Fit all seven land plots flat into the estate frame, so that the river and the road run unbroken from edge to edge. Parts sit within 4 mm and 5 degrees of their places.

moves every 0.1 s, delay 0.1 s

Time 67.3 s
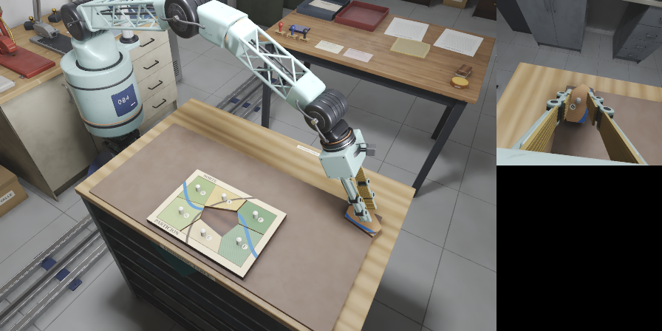C546 R590705404546585474450500413040e463600498

hold
hold
hold
R500501500500500500460
hold
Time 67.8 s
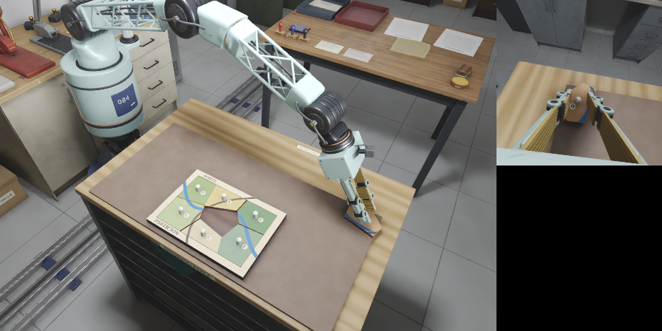C546 R590705404546585473450500413040e463600498

hold
hold
hold
R500500500
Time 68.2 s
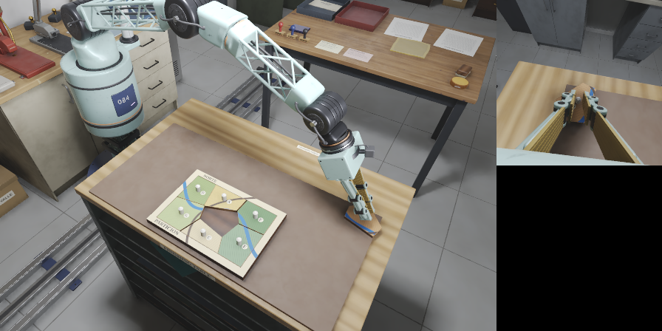C546 R590706404546585473450500413014e463600498

hold
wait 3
R499483500500501500500
R495467500500503500500
R479462500501510501500
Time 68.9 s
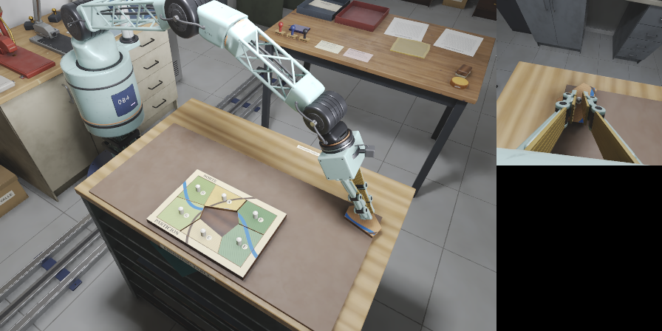C546 R590704404546584473449500414013e463598498

R466473499501518501500
R463486499500521501500
R467493500500522502500
R471501499500523503500
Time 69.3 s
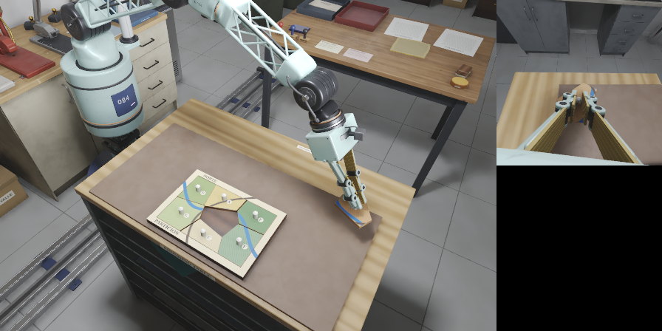C546 R578691404541584464432502427013e457579503

R471501499500523503500
R470500499500524502500
R468501498500525502500
R464501498500527502500
